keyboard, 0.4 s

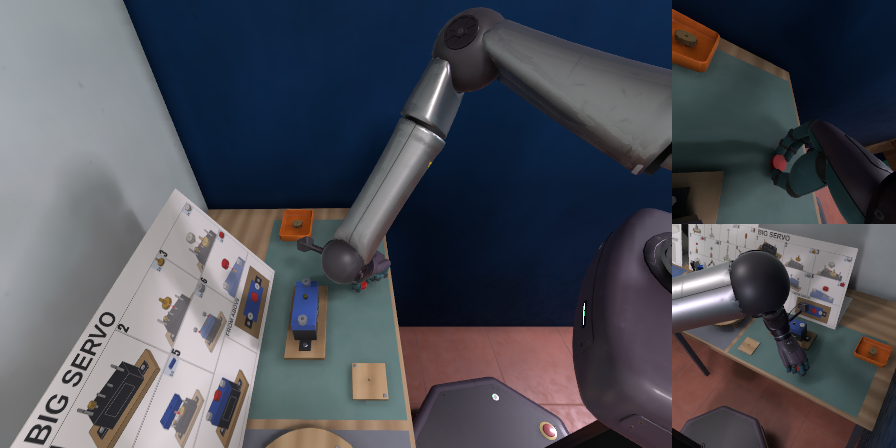R 46 601 435, 0 100 0, 50 0 87, 19, tips 15 30 124, 24 64 126, 6 63 125, -10 40 64, -21 39 58. Base. Camera 616, -2 69 73, 100 3 0

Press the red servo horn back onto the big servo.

> a1 r29 q9 x15 middle 0 -1 -1 ring 0 0 -3 little 1 1 -3
